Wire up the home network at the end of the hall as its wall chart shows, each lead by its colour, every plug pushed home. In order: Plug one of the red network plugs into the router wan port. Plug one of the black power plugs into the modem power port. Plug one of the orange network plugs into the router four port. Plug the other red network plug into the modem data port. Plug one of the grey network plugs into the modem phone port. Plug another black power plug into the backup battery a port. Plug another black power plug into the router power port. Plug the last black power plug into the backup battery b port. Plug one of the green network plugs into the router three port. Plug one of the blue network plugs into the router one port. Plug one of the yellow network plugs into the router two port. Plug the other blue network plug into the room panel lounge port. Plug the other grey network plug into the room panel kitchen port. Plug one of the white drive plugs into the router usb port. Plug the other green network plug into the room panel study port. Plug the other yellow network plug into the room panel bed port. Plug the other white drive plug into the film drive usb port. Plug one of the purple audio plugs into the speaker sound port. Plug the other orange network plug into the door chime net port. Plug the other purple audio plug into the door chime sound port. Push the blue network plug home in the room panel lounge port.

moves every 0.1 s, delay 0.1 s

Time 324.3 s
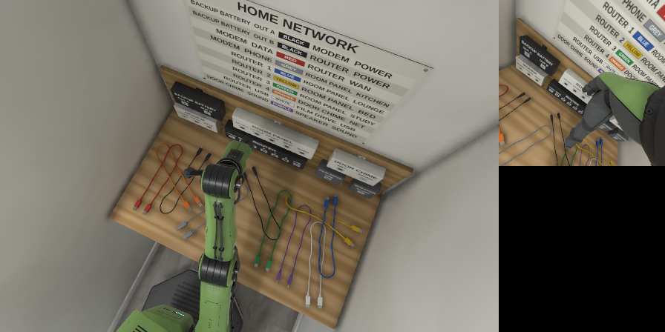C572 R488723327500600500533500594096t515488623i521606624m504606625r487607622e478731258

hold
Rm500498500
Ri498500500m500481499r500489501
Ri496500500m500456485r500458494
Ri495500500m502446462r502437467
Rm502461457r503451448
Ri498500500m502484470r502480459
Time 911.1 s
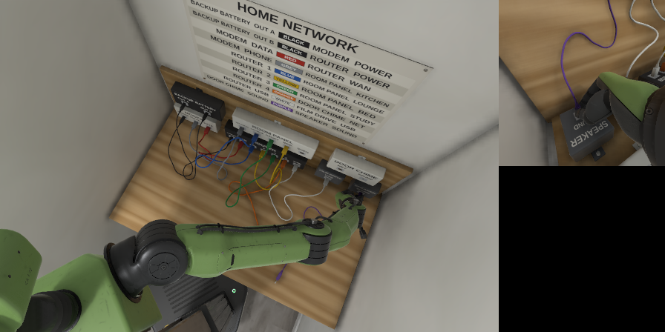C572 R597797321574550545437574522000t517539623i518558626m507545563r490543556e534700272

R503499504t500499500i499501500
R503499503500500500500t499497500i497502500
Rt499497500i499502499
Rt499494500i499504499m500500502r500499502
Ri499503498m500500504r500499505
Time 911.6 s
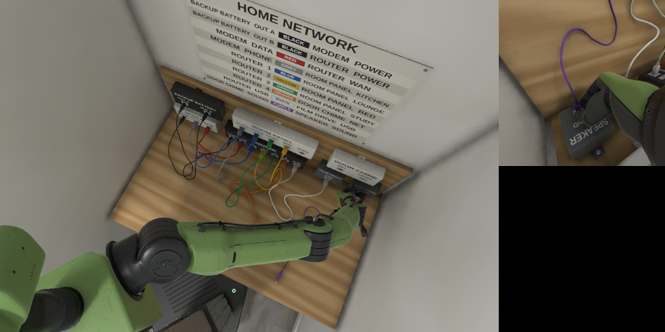C572 R597797322574550545437574522003t517535624i517562626m507545563r490543556e534700273

R500500499i499501499m500500505r500499505
Rt499499501m500499507r500499506
Rm500500504r500499505
Ri500499500
R498499500m500500502
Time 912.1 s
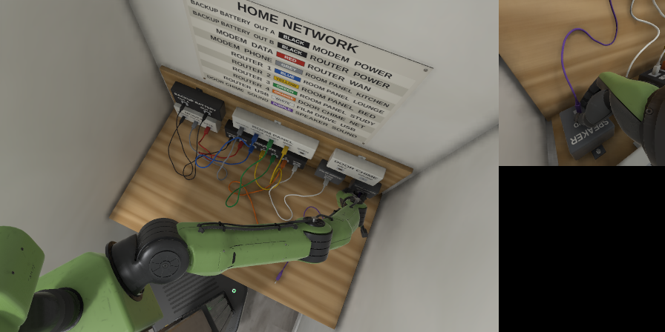C572 R598797322574550545437574522008t515531625i516564625m507544571r490541565e534700273

R495494498496500502500
R491489496493499504500
R488488494493497509500m500500502
R487489491494495514500
R488489490496493516500
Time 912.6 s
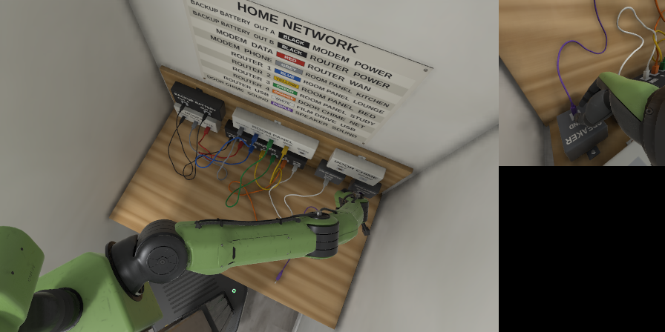C572 R593794320568561542429569514007t515531625i516563625m507544573r490541565e537692275

R488489489498492516500t500497500i500502500
R486488488499492517500
R485487488500493516500
R490491492500495510500
Ri499500500
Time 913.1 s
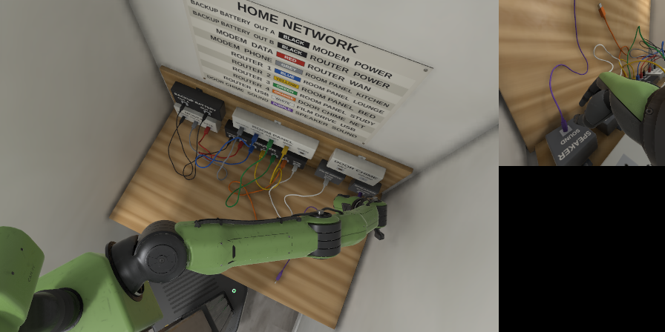C572 R585788314541578547411546501011t515528625i516565625m507544574r490541565e538690274

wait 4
R500499500
hold
hold
hold
R500497500
R500491500e500492499
